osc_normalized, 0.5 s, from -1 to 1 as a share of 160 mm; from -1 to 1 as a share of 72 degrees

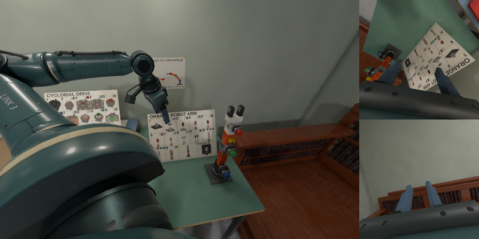R 473 -519 436, 88 -34 33, -36 -93 -1, 31. L 289 446 373, 25 3 -97, 8 100 5, 76. Base. Head 52 33. Camera 84 70 630, 52 66 -55, 78 -62 0

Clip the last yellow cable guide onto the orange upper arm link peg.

[0.000, 0.000, 0.000, 0.000, 0.000, 0.000, 0.44, 0.192, 0.689, -0.036, 0.080, -0.358, -0.140, 0.52, 0.000, 0.000, 0.000, 0.000, 0.000]
